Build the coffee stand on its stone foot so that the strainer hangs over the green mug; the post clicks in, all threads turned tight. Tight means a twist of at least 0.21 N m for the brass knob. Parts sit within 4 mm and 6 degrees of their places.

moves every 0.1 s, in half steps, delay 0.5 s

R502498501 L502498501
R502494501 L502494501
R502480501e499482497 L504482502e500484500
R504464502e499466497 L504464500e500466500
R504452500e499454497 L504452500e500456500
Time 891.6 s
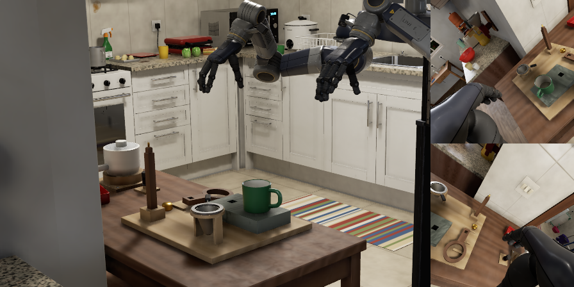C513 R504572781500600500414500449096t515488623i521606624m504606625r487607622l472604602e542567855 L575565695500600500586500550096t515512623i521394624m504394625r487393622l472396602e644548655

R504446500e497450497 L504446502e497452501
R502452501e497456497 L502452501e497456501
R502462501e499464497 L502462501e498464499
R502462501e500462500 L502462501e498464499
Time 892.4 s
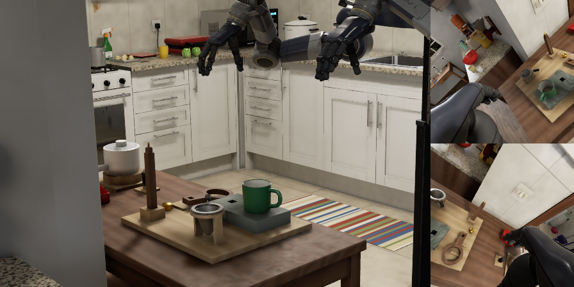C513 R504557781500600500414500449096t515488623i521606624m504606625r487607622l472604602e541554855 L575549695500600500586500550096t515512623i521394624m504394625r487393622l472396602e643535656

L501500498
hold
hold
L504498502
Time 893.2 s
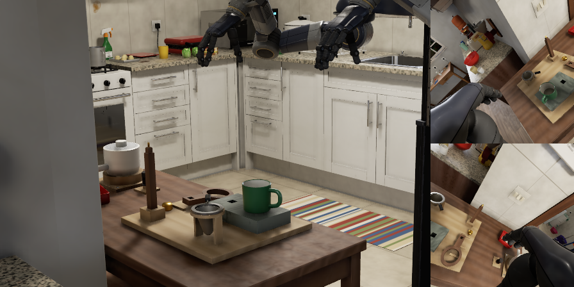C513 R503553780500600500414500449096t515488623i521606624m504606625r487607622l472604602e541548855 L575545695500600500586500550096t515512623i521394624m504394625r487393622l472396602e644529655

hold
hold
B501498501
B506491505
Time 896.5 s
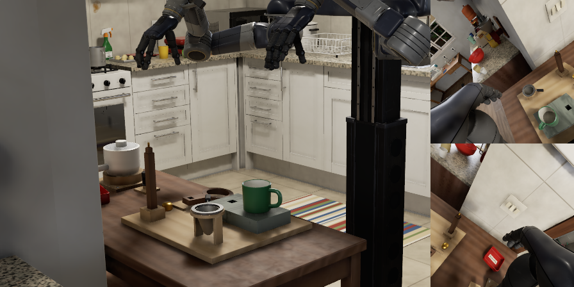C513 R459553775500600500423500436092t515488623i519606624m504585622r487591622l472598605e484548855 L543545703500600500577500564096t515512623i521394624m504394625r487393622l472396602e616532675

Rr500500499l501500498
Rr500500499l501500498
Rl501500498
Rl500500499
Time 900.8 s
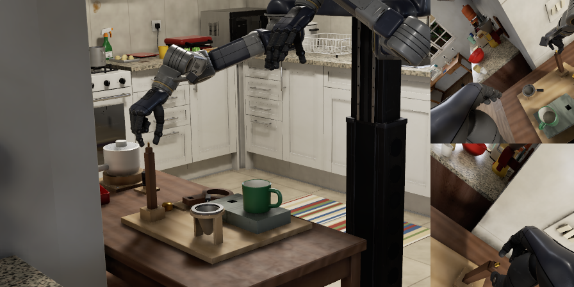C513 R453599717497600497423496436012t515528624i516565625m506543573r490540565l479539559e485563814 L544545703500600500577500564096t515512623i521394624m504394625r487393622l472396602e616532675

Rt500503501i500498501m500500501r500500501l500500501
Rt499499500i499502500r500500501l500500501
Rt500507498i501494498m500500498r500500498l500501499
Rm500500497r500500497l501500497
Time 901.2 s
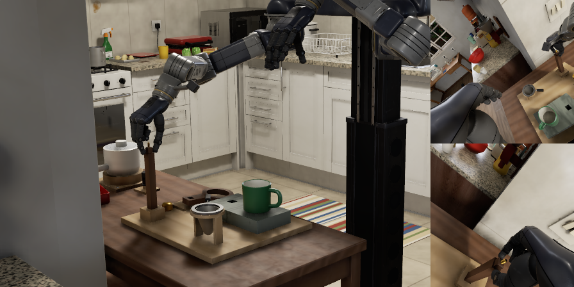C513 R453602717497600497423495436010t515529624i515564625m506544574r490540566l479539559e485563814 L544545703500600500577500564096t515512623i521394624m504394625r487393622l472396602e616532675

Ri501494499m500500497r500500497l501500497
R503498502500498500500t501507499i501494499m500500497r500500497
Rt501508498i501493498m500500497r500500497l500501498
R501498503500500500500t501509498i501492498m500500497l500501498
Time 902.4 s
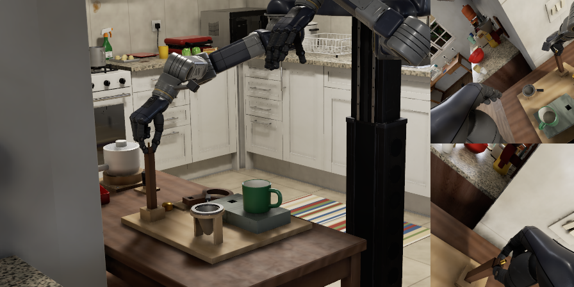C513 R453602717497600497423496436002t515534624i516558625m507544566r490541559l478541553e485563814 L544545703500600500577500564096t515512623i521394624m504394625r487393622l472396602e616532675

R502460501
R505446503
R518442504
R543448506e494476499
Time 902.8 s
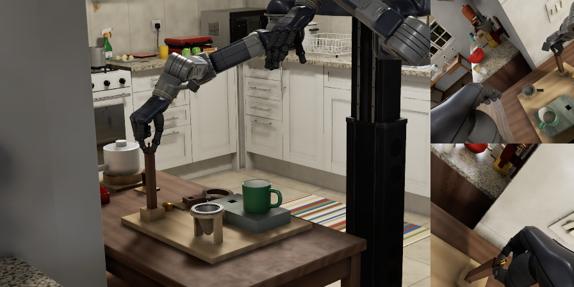C513 R453602717497600497423496436002t515534624i516558625m507544564r490542557l478542551e485563814 L544545703500600500577500564096t515512623i521394624m504394625r487393622l472396602e616532675

R570458508e496482500
R595468510e499494497
R610478512e502500489
R616486511e504502482
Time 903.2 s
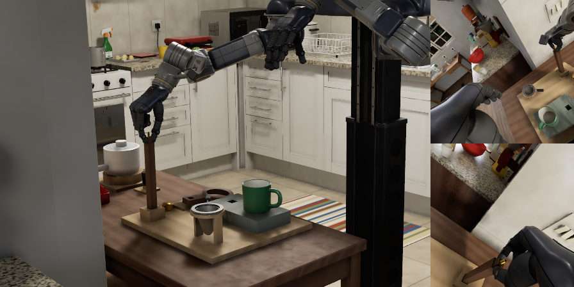C513 R454592717497600497423496436002t515534624i516558625m507545563r490542557l478542551e484559813 L544545703500600500577500564096t515512623i521394624m504394625r487393622l472396602e616532675

R616494511e508506476
R616500511e511504467
R608506513e512504465
R592514510
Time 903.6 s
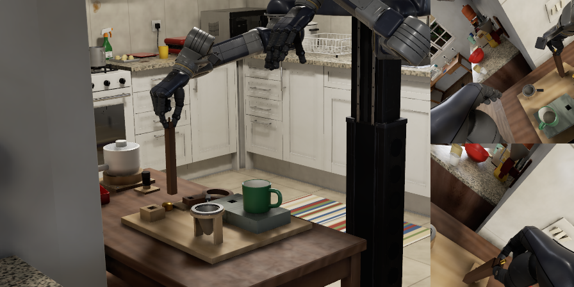C513 R476584719496600496423495436002t515534624i516558625m507545563r490542557l478542551e483557813 L544545703500600500577500564096t515512623i521394624m504394625r487393622l472396602e616532675

R568518507
R539520505
R517520503
R503516502
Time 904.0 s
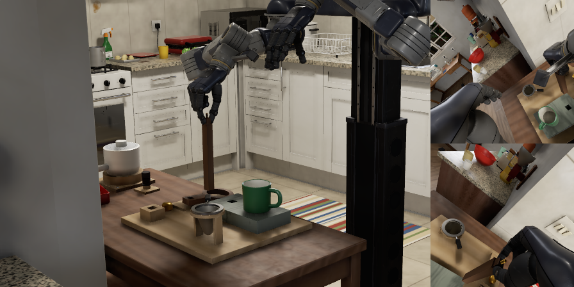C513 R498584721496600496423495436002t515534624i516558625m507545563r490542557l478542551e485558807 L544545703500600500577500564096t515512623i521394624m504394625r487393622l472396602e616532675

R501512503
R501512503
R501510503
hold
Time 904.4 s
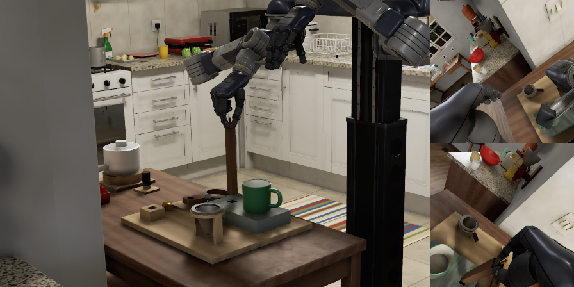C513 R508589722497600497423495436002t515534624i516558625m507545563r490542557l478542551e487561803 L544545703500600500577500564096t515512623i521394624m504394625r487393622l472396602e616532675

hold
hold
R501500503
R500502504
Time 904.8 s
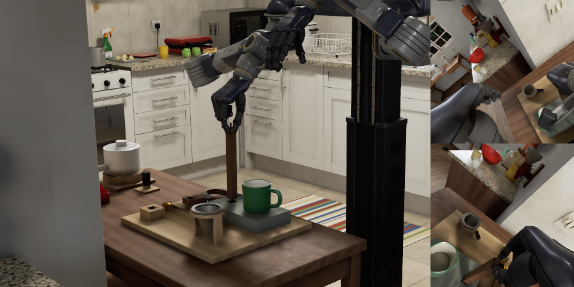C513 R508592722497600497423496436002t515534624i516558625m507545563r490542557l478542551e488563804 L544545703500600500577500564096t515512623i521394624m504394625r487393622l472396602e616532675

R500502504500502500500
R500502504
R501502503
R501502503
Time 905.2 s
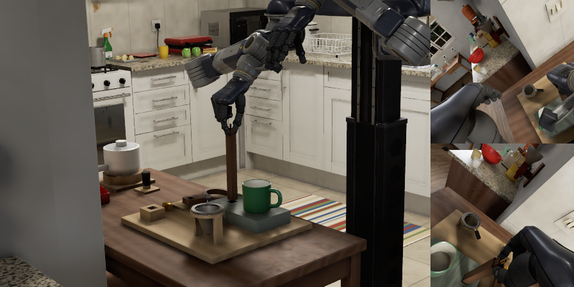C513 R508592722497600497423496436002t515534624i516558625m507545563r490542557l478542551e488563804 L544545703500600500577500564096t515512623i521394624m504394625r487393622l472396602e616532675

R501504503
R501506503
R501506503
R501508503
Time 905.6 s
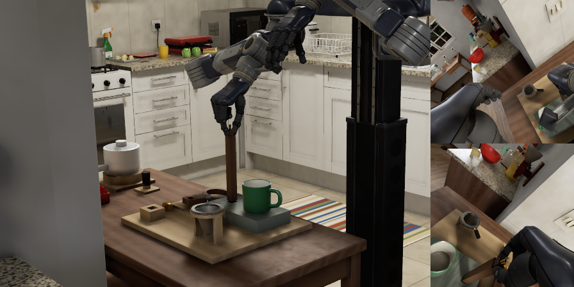C513 R507593722497600497423496437002t515534624i516558625m507545563r490542557l478542551e488563805 L544545703500600500577500564096t515512623i521394624m504394625r487393622l472396602e616532675

R501508503
R501510503
R501510503
R501510503
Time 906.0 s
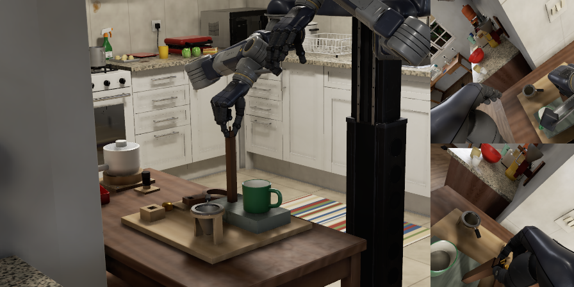C513 R507594722497600497423496437002t515534624i516558625m507545563r490542557l478542551e488564805 L544545703500600500577500564096t515512623i521394624m504394625r487393622l472396602e616532675

R501510503e499498502
R501510503
hold
hold
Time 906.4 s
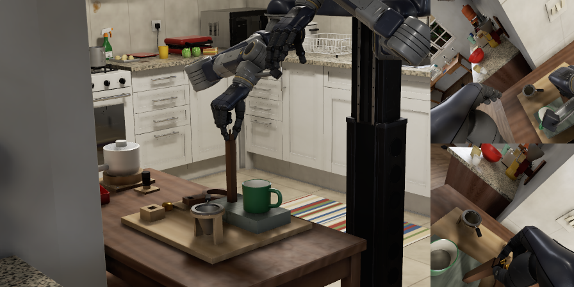C513 R507597722497600497423496437002t515534624i516558625m507545563r490542557l478542551e488566806 L544545703500600500577500564096t515512623i521394624m504394625r487393622l472396602e616532675

R503498502
hold
Rt502515495i503485494
R502500501500490500500t504529487i506472486m500500501l501499501
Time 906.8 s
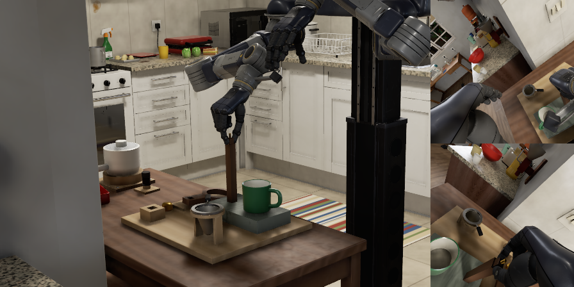C513 R507599723497600497423496437002t515534624i516558625m507545563r490542557l478542551e488566806 L544545703500600500577500564096t515512623i521394624m504394625r487393622l472396602e616532675

R500502500500478500500t506543475i509460473
R501504503500480500500t507544473i510458471l501500500
R501506503i510458470l500500499
R501510503m500500499
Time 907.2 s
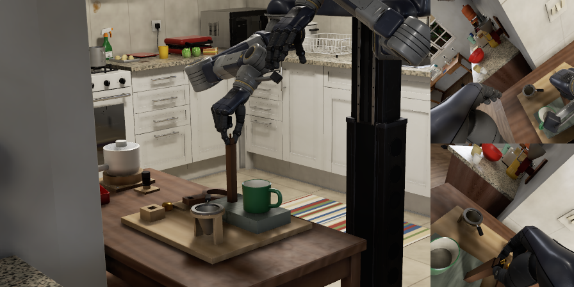C513 R507599722497600497423496436002t515535624i517558625m507545563r490542557l478542551e488566806 L544545703500600500577500564096t515512623i521394624m504394625r487393622l472396602e616532675

R502512501t505542474r500501499
R503514502t505541475i510456469
R502518504
R501522503t506542473i510457471
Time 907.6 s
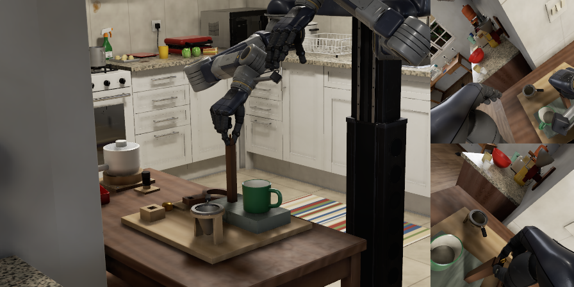C513 R507600722497600497431496428000t517537623i516559625m507545564r490542557l478541551e487566809 L544545703500600500577500564096t515512623i521394624m504394625r487393622l472396602e616532675

R500526500
R500530500
R500534500
R498536499
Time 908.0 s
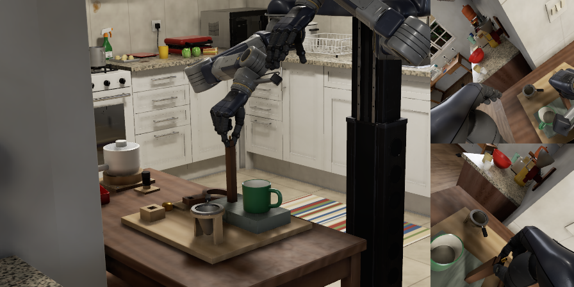C513 R508600723497600495431494428000t517538623i516560624m507545563r490543556l478541551e488567810 L544545704500600500577500564096t515512623i521394624m504394625r487393622l472396602e616532675

hold
hold
hold
R498524499507504497500
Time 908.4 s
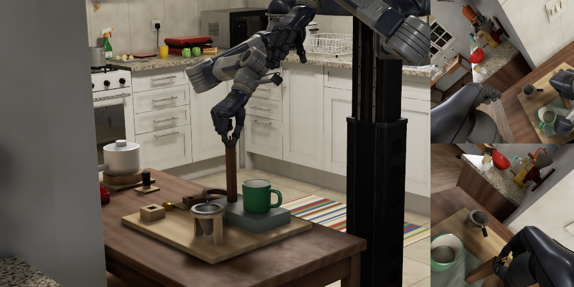C513 R508601723496600494431493428000t517538623i516560624m507545563r490543556l478541551e488568810 L544545704500600500577500564096t515512623i521394624m504394625r487393622l472396602e616532675

R498514499505510496500e502496489
R498506499504512498500
R500498500503512499500
R500494500
R498492499
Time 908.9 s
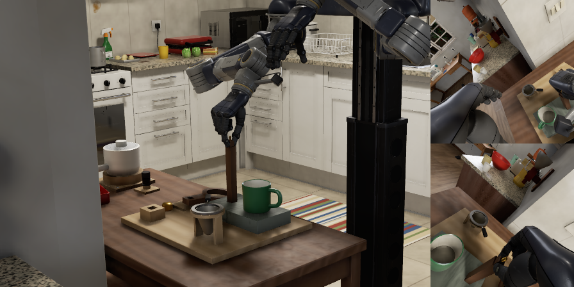C513 R508601723496600494430493428000t517539622i516560624m507545563r490543556l478541551e488568810 L544545704500600500577500564096t515512623i521394624m504394625r487393622l472396602e616532675

hold
hold
hold
hold
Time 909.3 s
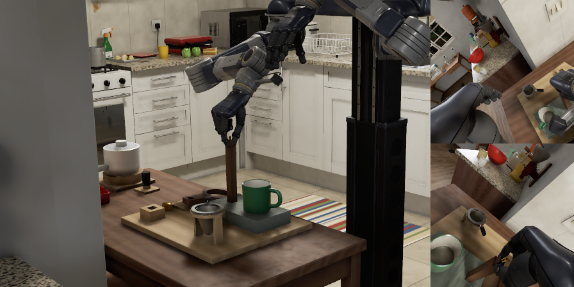C513 R508600722497600497425496434000t515539622i516560624m507545563r490543556l478541551e488567807 L544545703500600500577500564096t515512623i521394624m504394625r487393622l472396602e616532675

R498494499t503523490i505475490 L501500503
R499496502t500501500i500499500
R499498502t500499500i500502500
R500496500t500499499i500503499
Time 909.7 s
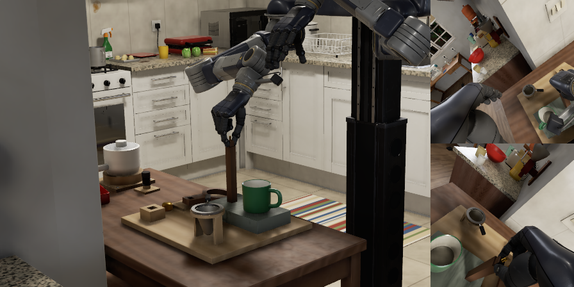C513 R508600722497600497425496434000t515538623i516560624m507545563r490543556l478541551e488567807 L544545703500600500577500564096t515512623i521394624m504394625r487393622l472396602e616532675

R499482502t500498499i500504500
R498468503500498500500t500489500i500509501m500500502r500499502l500499501
R489464514500484500500t500478500i499518501m500499507r500500504l501497503
R476474527503468499500t500472501i499524501m500498507r500499504l501498505
R465500537506454499500t500473501i500528501m500499507r500497504e479498583
R458526545506446499500t500478501i500522500m499500505r500498504e486510602
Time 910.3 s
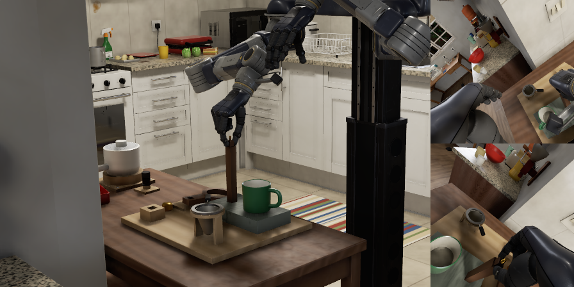C513 R507599722497600497425495434005t515534623i516563624m507545563r490543556l478541551e488566807 L544545703500600500577500564096t515512623i521394624m504394625r487393622l472396602e616532675

R458542545504442500500i501511499r500499504l500501503e496518601
R461548540504442500500i500502500m500500502r500500504e503518589
R463554536504442500500m500500501r500500502l500500502e509514569
R468558532504442500500r500500502l500500501
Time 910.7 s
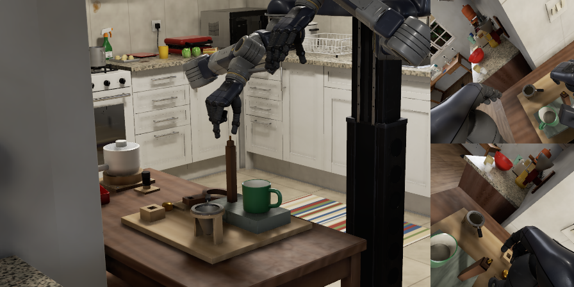C513 R503594727497600499441497419046t515506624i514590626m507543570r490541561l479539555e485564817 L544545703500600500577500564096t515512623i521394624m504394625r487393622l472396602e616532675

R472560530505440503500r500500501l501500501
R476562527504440505500l501500501
R480566525502442504500
R483566520502442504500
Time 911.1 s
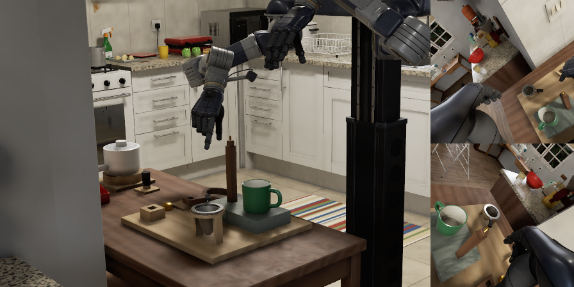C513 R493605735498600501481501402064t515493625i515600626m506543574r490540565l478540558e485568836 L544545703500600500577500564096t515512623i521394624m504394625r487393622l472396602e616532675

R489566514504442505500
R494564510503446507500e502512471
R496550507501458506500e501508472
R500534504501472503500e502506478
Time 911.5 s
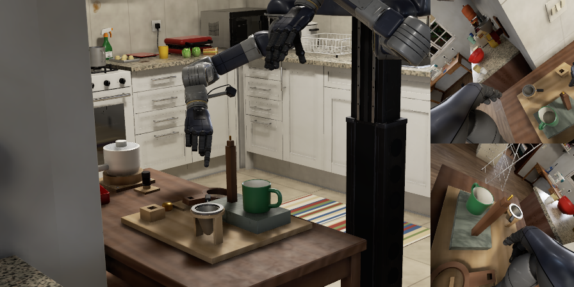C513 R488619741495600503524504403063t515493625i515598626m506543574r490540566l479539559e487571842 L544545703500600500577500564096t515512623i521394624m504394625r487393622l472396602e616532675

R503516502499486502500
hold
R501498503
hold
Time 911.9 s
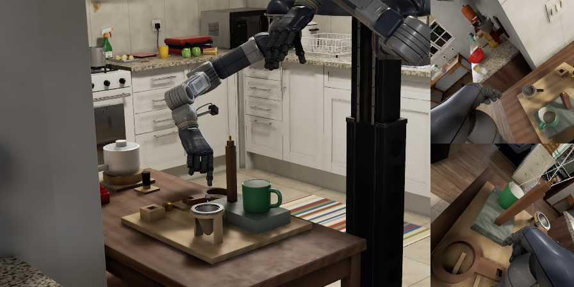C513 R485632743491600502558507419063t515493625i515598626m506543574r490540566l479539559e488574837 L544545703500600500577500564096t515512623i521394624m504394625r487393622l472396602e616532675

hold
hold
Rm500500501
Rt500499500i502504499m500501512
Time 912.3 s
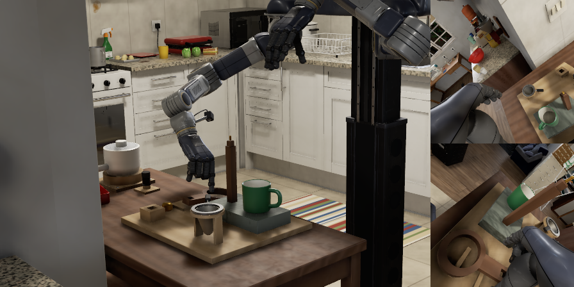C513 R485635744490599501563507423063t515493625i515598626m506543574r490540566l479539559e488575836 L544545703500600500577500564096t515512623i521394624m504394625r487393622l472396602e616532675

Rt500497499i506506499m499512533
Rt500496499i507507499m499542547
Rt500496499i506505499m500554538
Rt500497499m501544518
Ri502501500m501527502
hold
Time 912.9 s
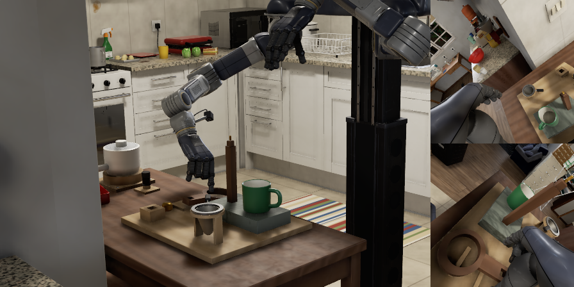C513 R485635744490599501563507423064t515492624i516599626m506543582r490540566l479539559e488575836 L544545703500600500577500564096t515512623i521394624m504394625r487393622l472396602e616532675

hold
hold
R502498501500498500500t500513502i500492501m500492500
Rt500517502i500488501m500489500
